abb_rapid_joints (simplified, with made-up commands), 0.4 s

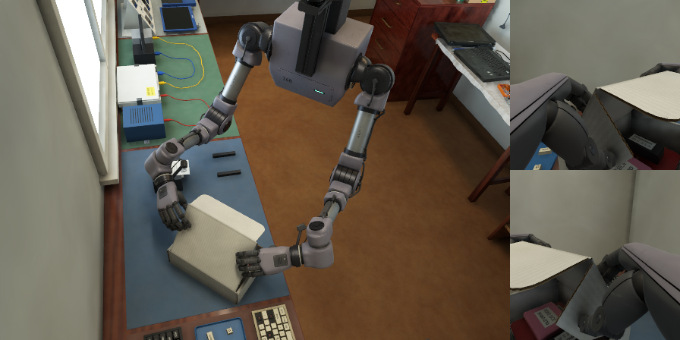R joints 22 10 88 72 -64 -23, 607 -136 927, 9 73 -68, 82 34 47, 50, tips 15 17 124, 24 83 126, 5 81 125, -14 78 122, -34 77 109. L joints 27 5 80 70 -68 -28, 619 95 926, 2 -73 -68, -78 41 -47, 61, tips 15 -8 125, 24 -84 125, 5 -84 125, -14 -84 121, -36 -84 110. Torso joints 461. Base. Camera 1163 325 1989, -61 -27 -75, -48 88 7
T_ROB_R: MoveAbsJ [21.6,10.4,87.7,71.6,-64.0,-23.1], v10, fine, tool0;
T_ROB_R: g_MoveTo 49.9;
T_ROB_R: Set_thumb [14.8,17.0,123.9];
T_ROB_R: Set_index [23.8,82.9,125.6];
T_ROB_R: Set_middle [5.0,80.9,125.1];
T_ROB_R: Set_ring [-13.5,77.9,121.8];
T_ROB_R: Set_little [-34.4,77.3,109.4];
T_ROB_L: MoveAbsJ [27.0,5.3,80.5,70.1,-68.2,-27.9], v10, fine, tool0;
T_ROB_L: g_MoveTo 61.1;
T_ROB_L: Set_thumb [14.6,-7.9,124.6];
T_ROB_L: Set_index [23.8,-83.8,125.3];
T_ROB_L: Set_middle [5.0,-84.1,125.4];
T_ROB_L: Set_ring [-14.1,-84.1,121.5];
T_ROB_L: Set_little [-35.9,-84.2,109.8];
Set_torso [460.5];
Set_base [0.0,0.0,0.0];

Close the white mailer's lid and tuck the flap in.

T_ROB_R: MoveAbsJ [21.7,10.9,87.5,72.0,-64.0,-23.1], v10, fine, tool0;
T_ROB_R: g_MoveTo 48.7;
T_ROB_R: Set_thumb [14.8,15.9,124.0];
T_ROB_R: Set_index [23.7,80.5,125.6];
T_ROB_R: Set_middle [5.0,78.6,124.8];
T_ROB_R: Set_ring [-13.7,76.0,121.8];
T_ROB_R: Set_little [-34.1,75.9,108.9];
T_ROB_L: MoveAbsJ [27.1,5.7,80.0,71.0,-68.2,-28.5], v10, fine, tool0;
T_ROB_L: g_MoveTo 57.6;
T_ROB_L: Set_thumb [15.6,-10.9,124.6];
T_ROB_L: Set_index [23.9,-82.8,125.3];
T_ROB_L: Set_middle [5.0,-84.2,125.4];
T_ROB_L: Set_ring [-14.0,-84.3,121.5];
T_ROB_L: Set_little [-35.8,-84.2,109.8];
Set_base [-0.1,0.0,0.0];
